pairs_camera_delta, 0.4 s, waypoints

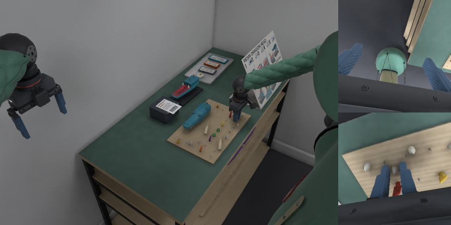R 349 29 1464, 4 76 65, -64 52 -57, 19. L -341 23 778, 4 76 64, 58 -54 61, 110. Base. Camera 1007, -4 -76 -65

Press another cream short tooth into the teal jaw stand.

R: position x=+0 y=+2 z=+1 rotation rx=+0.1 ry=-0.1 rz=-0.1 grip=+1 | L: position x=+1 y=+0 z=-1 | base forward=+0 left=+0 turn_left=+0.0
